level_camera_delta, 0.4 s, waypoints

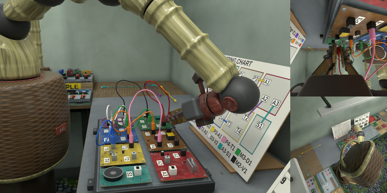R 89 263 714, -43 48 77, -88 -1 -48, 11. Base. Camera 1160, 0 26 97, 100 -1 0

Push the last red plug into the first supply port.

R501506502497500499495 B500500500
